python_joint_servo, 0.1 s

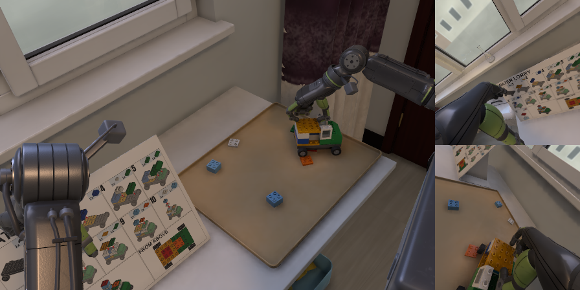R joints -4 63 16 97 83 -71 -27, 423 -459 95, 0 5 -100, 90 44 2, 32, tips 16 15 108, 16 79 108, 7 43 74, -10 40 66, -21 39 59. L joints 95 48 -59 97 70 -98 42, 532 248 365, 0 0 -100, -100 0 0, 96, tips 15 12 123, 21 -106 124, 4 -106 125, -13 -107 122, -28 -104 102. Torso joints 371. Base. Camera 116 385 835, 45 -59 -67, -84 -53 -9
right.servo_j([-0.069, 1.091, 0.288, 1.695, 1.446, -1.238, -0.480])
right.gripper.move(0.032)
right.move_thumb(0.016, 0.015, 0.108)
right.move_index(0.016, 0.079, 0.108)
right.move_middle(0.007, 0.043, 0.074)
right.move_ring(-0.010, 0.040, 0.066)
right.move_little(-0.021, 0.039, 0.059)
left.servo_j([1.655, 0.841, -1.037, 1.694, 1.220, -1.704, 0.731])
left.gripper.move(0.096)
left.move_thumb(0.015, 0.012, 0.123)
left.move_index(0.021, -0.106, 0.124)
left.move_middle(0.004, -0.106, 0.125)
left.move_ring(-0.013, -0.107, 0.122)
left.move_little(-0.028, -0.104, 0.102)
torso.move(0.371)
base.move(0.000, 0.000, 0.000)

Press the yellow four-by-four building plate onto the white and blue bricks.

right.servo_j([-0.018, 1.096, 0.243, 1.653, 1.521, -1.282, -0.579])
